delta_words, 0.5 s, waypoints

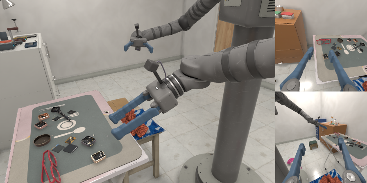R -7 220 996, 1 7 -100, -99 -13 -2, 124. L -70 286 405, -85 48 -21, -23 3 97, 58. Camera 1128, -2 43 90, 100 6 0

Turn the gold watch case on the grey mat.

R right 0 L left 62 down 36 away 24 tipaway 6 ccw 7 tipright 11
